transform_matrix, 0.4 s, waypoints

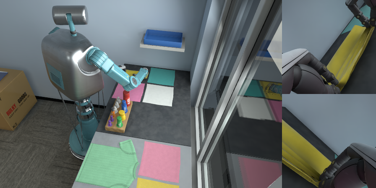R 590 -183 27, 25 14 -96, 84 46 28, 0, tips 15 36 125, 21 46 124, 5 46 125. L 483 -13 26, 28 1 -96, -96 -4 -28, 0, tips 16 -35 126, 22 -49 125, 3 -46 125. Base. Camera -591 -1135 1193, 56 47 -68, 66 -75 2
right matrix: -0.479 0.842 0.248 0.590 0.878 0.460 0.135 -0.183 0.000 0.282 -0.959 0.027; gripper: 0.000; thumb: 0.015 0.036 0.125; index: 0.021 0.046 0.124; middle: 0.005 0.046 0.125
left matrix: 0.041 -0.959 0.281 0.483 -0.999 -0.041 0.006 -0.013 0.005 -0.281 -0.960 0.026; gripper: 0.000; thumb: 0.016 -0.035 0.126; index: 0.022 -0.049 0.125; middle: 0.003 -0.046 0.125
base: 0.000 0.000 0.000

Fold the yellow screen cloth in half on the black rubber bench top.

right matrix: -0.479 0.835 0.271 0.589 0.878 0.456 0.147 -0.184 -0.001 0.308 -0.951 0.021; thumb: 0.018 0.066 0.112; index: 0.018 0.029 0.115; middle: 0.005 0.038 0.120
left matrix: 0.041 -0.951 0.306 0.481 -0.999 -0.040 0.010 -0.012 0.002 -0.306 -0.952 0.020; thumb: 0.019 -0.068 0.111; index: 0.018 -0.029 0.115; middle: 0.005 -0.038 0.120
